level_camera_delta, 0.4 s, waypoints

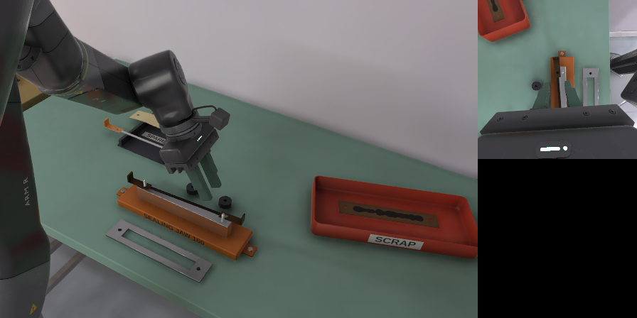R -20 555 578, 38 91 -17, -40 0 -92, 28. Camera 666, 4 64 77, 100 -6 0

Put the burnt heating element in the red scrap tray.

R357504563500500500500
